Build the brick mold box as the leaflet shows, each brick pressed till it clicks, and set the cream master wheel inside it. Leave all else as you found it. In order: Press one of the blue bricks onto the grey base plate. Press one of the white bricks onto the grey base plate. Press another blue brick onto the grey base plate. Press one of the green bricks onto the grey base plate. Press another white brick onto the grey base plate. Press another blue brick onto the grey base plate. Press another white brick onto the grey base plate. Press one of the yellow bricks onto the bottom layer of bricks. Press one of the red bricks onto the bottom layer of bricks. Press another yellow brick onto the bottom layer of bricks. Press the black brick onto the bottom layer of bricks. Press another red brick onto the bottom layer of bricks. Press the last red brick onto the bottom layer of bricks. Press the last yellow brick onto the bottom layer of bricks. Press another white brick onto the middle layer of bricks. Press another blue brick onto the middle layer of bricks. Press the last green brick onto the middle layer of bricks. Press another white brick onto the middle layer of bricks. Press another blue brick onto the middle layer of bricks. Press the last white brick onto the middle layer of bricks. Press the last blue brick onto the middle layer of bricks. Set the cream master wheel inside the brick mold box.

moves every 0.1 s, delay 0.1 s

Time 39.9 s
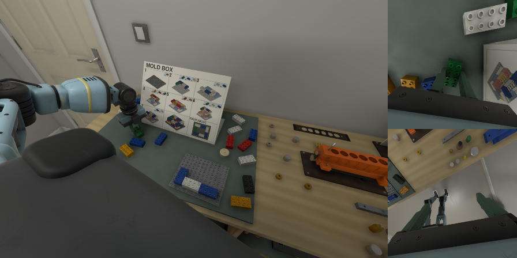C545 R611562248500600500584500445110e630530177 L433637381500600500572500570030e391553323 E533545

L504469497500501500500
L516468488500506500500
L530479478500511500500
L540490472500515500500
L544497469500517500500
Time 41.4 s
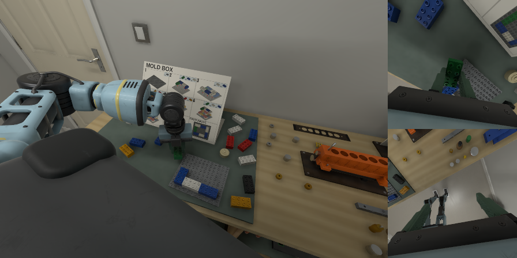C545 R611562248500600499584500445110e630530177 L488624340500600501600500505030e412553335 E533545

L545500467499517500500
L545500468500516500500
L546500468500517499500
L543501469500516499500e550502503
L532505476500512500500e539502500
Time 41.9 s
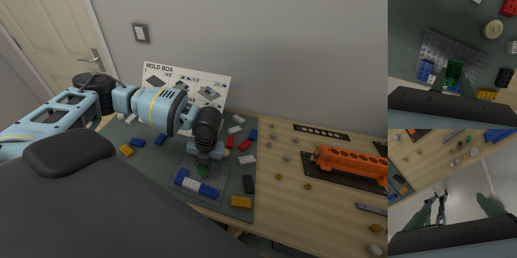C545 R611562248500600500584500445110e630530177 L509624324500600500597500477030e438557341 E533545

L520509486500507500500
L508508494
L502504499500501500500
hold
L500500500
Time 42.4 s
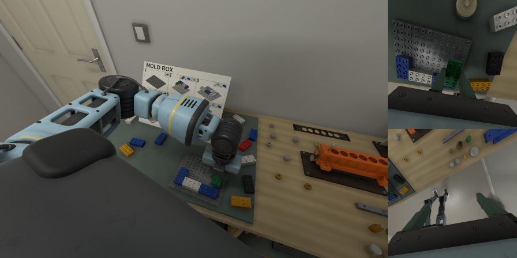C545 R611562248500600500584500445110e630530177 L522627315500600500592500462030e450559340 E533545

L500501500
L500505501500501499500
L500510502
L500513501
L500513499
L500509499
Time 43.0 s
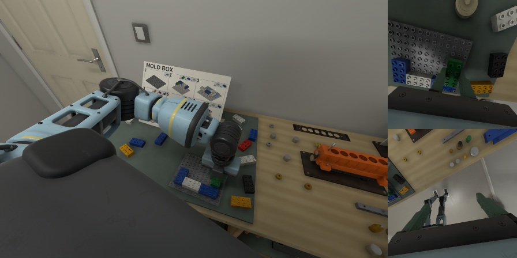C545 R611562248500600500584500445110e630530177 L522631315501600500592499461030e450561340 E533545

hold
hold
hold
L500502500499500500500
L499504499
L499507499
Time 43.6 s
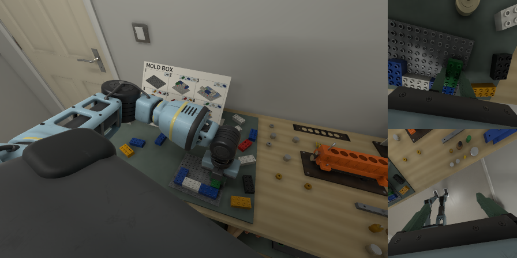C545 R611562248500600500584500445110e630530177 L522634315501600500592499461030e450562340 E533545

L500509500
L500513500
L500517500
L500515500
hold
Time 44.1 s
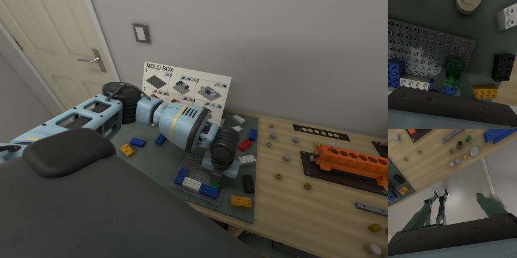C545 R611562248500600500584500445110e630530178 L522635316501600500592499461030e450564340 E533545

hold
hold
L500508500
L500502500499500500511
L500500500
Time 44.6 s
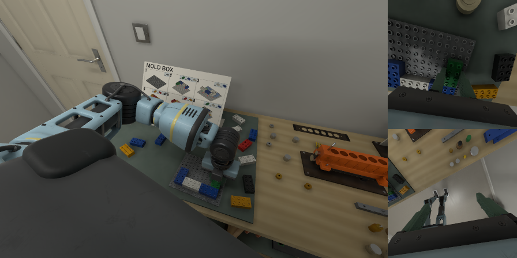C545 R611562248500600499584500445110e630530177 L522635315501600500592499461031e450563340 E533545

hold
hold
hold
hold
hold
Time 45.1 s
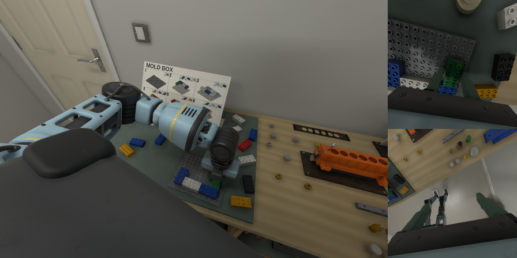C545 R611562248500600500584500445110e630530177 L522635315501600499592499461041e450564340 E533545

L500485500
L504471502500503500500
L518472511500513500500
L531485520500525500503
L541493526500532500500e534490497
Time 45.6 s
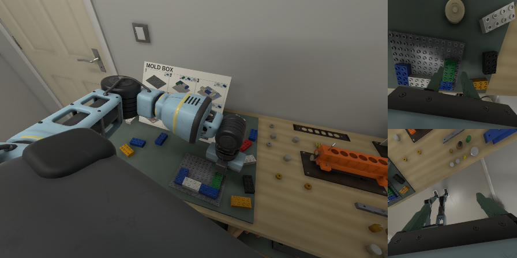C545 R611562248500600500584500445110e630530177 L527626318501600499586499449042e452559340 E533545

L544498528501534501500
L545500529501535500500
L544500528500535500500
L537500524500530500500
L528500518501522500500
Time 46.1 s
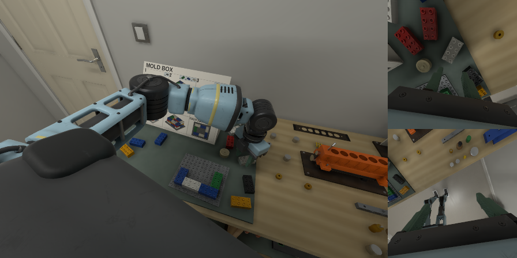C545 R611562248500600500584500445110e630530177 L548625331500600499545499411044e471556336 E533545

L515501510501512499500
L505501503
L500501501500501500500
L500500500
hold
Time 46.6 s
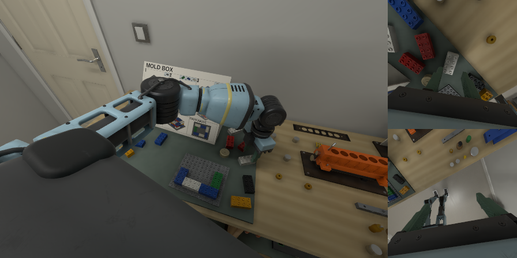C545 R611562248500600500584500445110e630530177 L555625336500600500525500403044e479557333 E533545

hold
hold
L501504504501502500500
L502509508501504500500
L502514506500504500500
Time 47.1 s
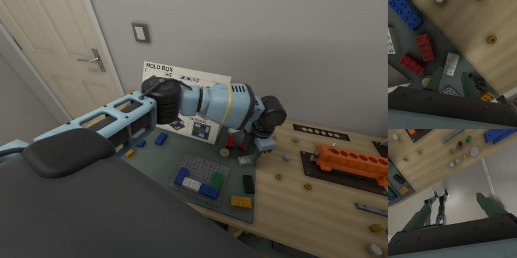C545 R611562248500600500584500445110e630530177 L556625337500600500524500403044e479557333 E533545

L501517503500503499500
L499520501
L499519501500501500500e502507497
L500516499
L501510499
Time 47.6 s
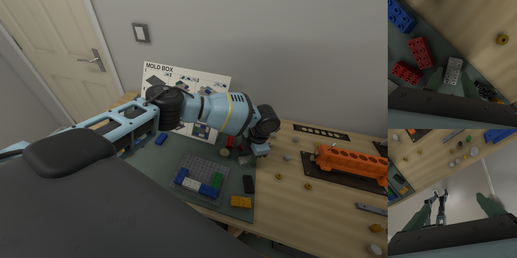C545 R611562248500600500584500445110e630530177 L556635339500600500519500402044e481562331 E533545

hold
L500501500
L500500500500500500460
L500500500500500500460
L500500500500500500464
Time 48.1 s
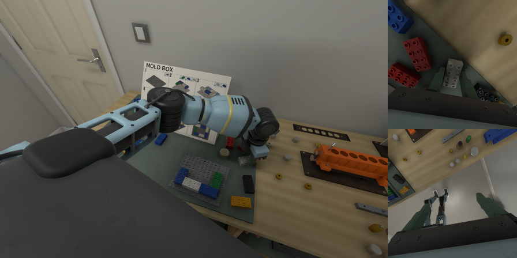C545 R611562248500600500584500445110e630530177 L556637339500600500519500402031e481563331 E533545

hold
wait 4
L499484500500499500500
L496470499500498500500
L481469499500491500500
L464480498500483500500
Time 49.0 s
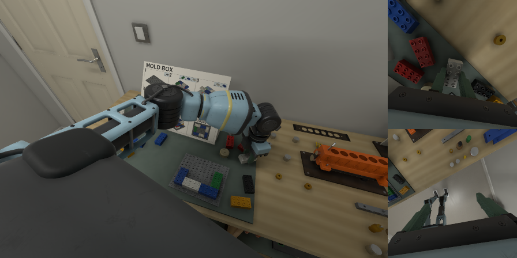C545 R611562248500600500584500445110e630530177 L556632338501600500520500402030e479559332 E533545

L452489498500478500500e452490518
L446496496499476500500e449493515
L444500495499474501500e446497511
L444501496499474501500e447499507
L444501496499474501500e446499503
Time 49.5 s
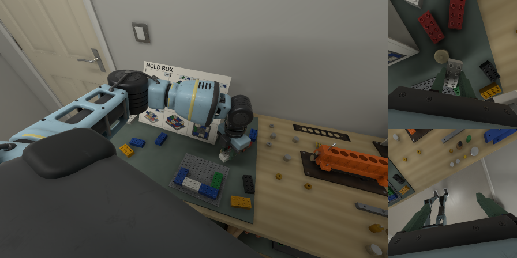C545 R611562248500600500584500445110e630530177 L531624337501600501556500417030e455555340 E533545

L444501496500474500500e446498499
L444501496500474500500
L447502496499476500500
L462506497499482501500
L477510498500489501500
